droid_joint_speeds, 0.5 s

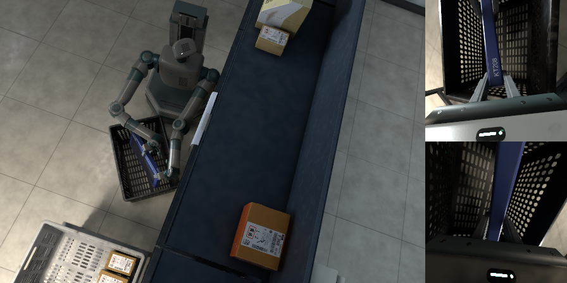R joints 84 17 -96 91 -111 96 37, 657 -97 279, 18 -30 -94, 58 -74 35, 37. L joints 77 -20 59 36 144 102 -153, 805 40 325, -3 -45 -89, -58 74 -35, 37. Torso joints 103. Camera 1324 258 2612, -36 4 -93, -22 97 13

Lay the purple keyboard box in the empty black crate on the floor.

[-0.13, -0.03, -0.07, -0.01, -0.21, -0.08, 0.25, 0.74, -0.09, -0.01, -0.03, -0.01, 0.02, -0.14, -0.19, 0.74, 0.000]
